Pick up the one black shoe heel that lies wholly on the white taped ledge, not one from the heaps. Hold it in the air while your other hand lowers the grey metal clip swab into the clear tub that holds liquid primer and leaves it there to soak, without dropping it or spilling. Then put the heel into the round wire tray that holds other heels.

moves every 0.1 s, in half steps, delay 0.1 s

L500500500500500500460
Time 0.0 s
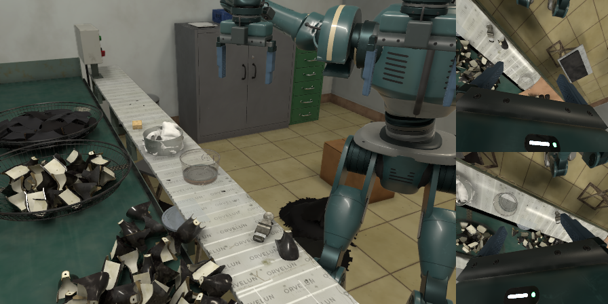C525 R505560470500600500590500456110e502519544 L568549398501600500590499456110e642504387

L494506501500498500460
L489518503502496501460
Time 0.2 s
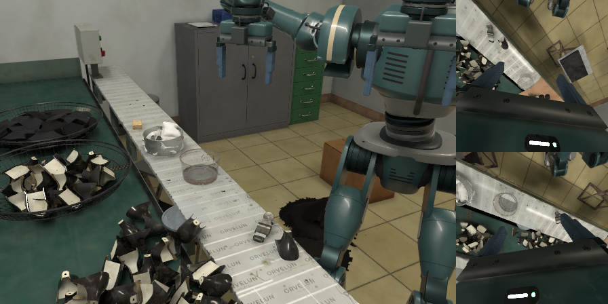C525 R505560470500600500590500456110e502519544 L568549398501600500590499456103e642504387

L478536505503490502460
L466554510506484501460
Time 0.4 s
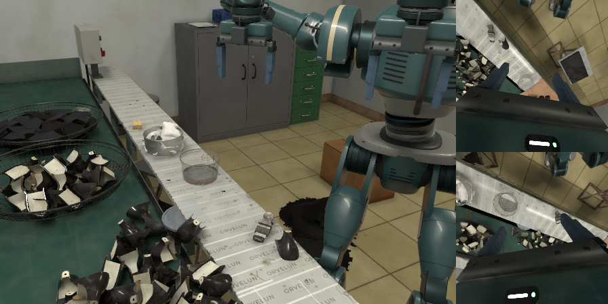C525 R505560470500600500590500456110e502519544 L566552398500600500591500458085e641505387

L455570512508480502466
L448580512508478502500
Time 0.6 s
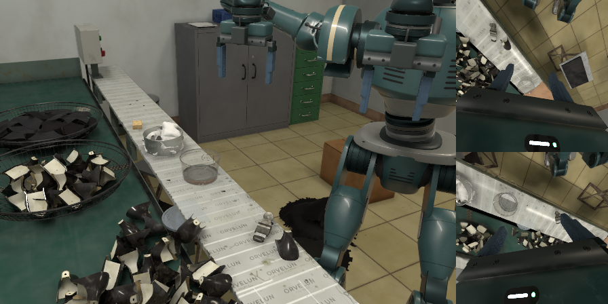C525 R505560470500600500590500456110e502519544 L562558399500600503593501464067e638508387

L445586513508476502500
L445586513509476505500
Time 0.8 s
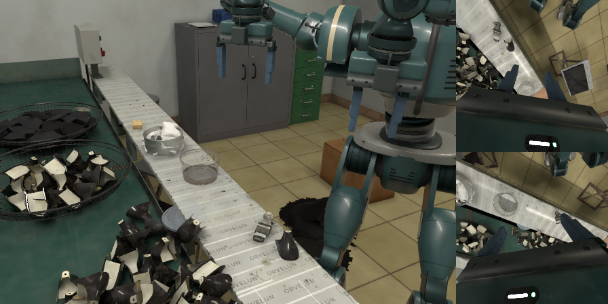C525 R505560470500600500590500456110e502519544 L556567401499600506596503472049e634513387

L447584514509476505500
L447584514510476504500e458544512
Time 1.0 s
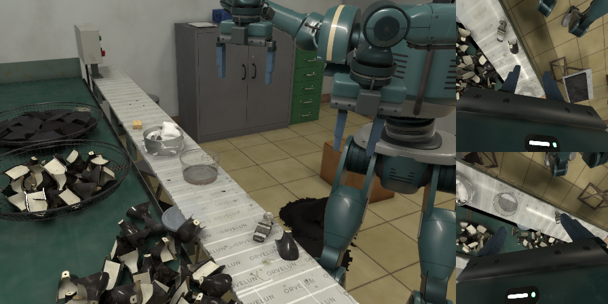C525 R505560470500600500590500456110e502519544 L551577402496600509598505481047e629518387

L445584513508478502500
L445584513507478504500
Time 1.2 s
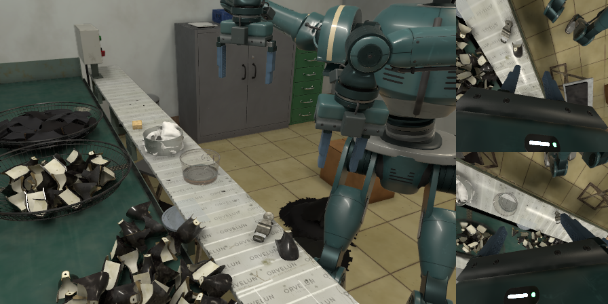C525 R505560470499600500590501456110e502519544 L545586404495599512599507490047e624523389

L448586512509476505500
L449588511509476505500
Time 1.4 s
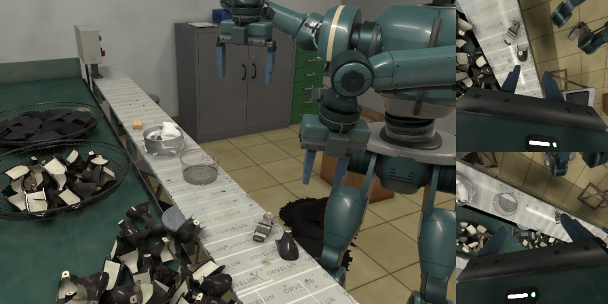C525 R505560470500600500590500456110e502519544 L539595406492599514600508499047e619529391

L456586510508476502500
L464578509508480502500
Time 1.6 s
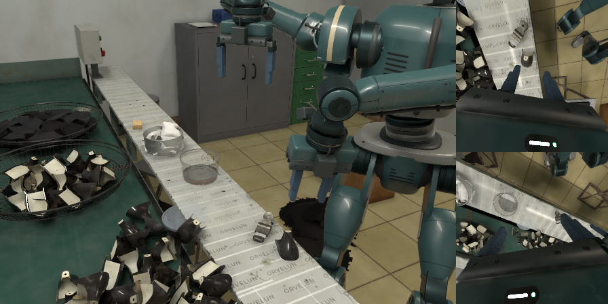C525 R505560470499600500590501456110e502519544 L534605407490598516599509508047e615536393

L475564506505484503500
L485544502502488504500
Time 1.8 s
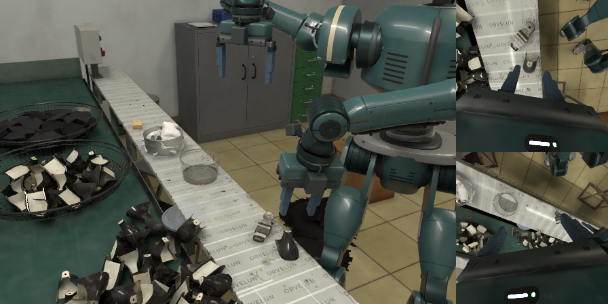C525 R505560470500600500590500456110e502519544 L530613408488598518598510515047e611542396

L492524502
L497508501500498500500
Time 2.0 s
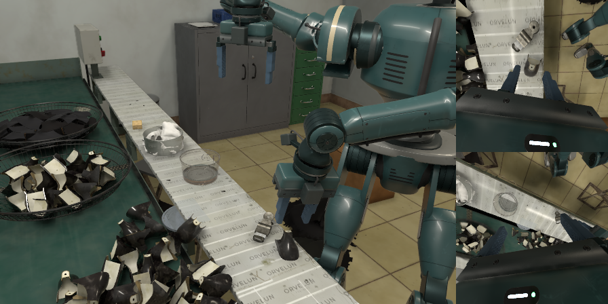C525 R505560470500600500590500456110e502519544 L529617408486597518598511519047e610545397

hold
hold
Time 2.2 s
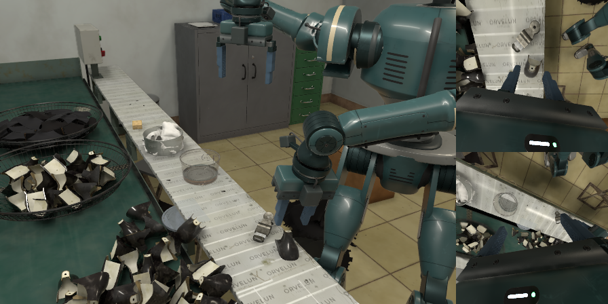C525 R505560470500600500590500456110e502519544 L529617409486597518598510520047e610546397

L500500500
L500508500497504498500
L498516499494508494500
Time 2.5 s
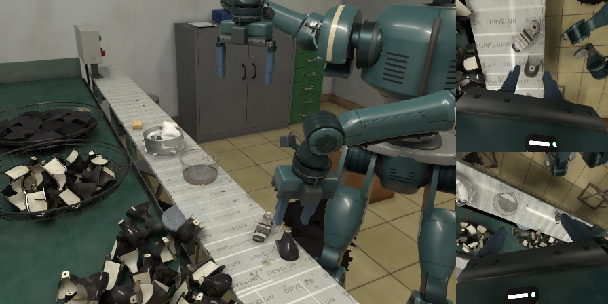C525 R505560470500600500590500456110e502519544 L529617409486597518598510520047e610546398

L497530501494512491500
L497540501494512491500
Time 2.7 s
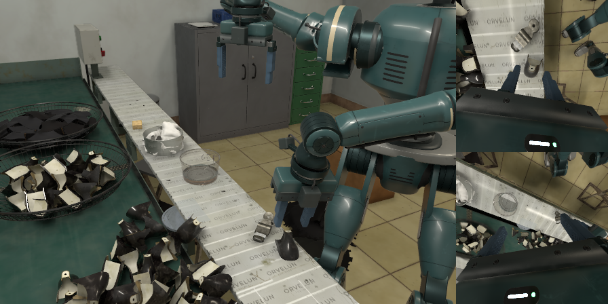C525 R505560470500600500590500456110e502519544 L528619408488598517598509517047e608547399

L499538502494508494500
L499530502
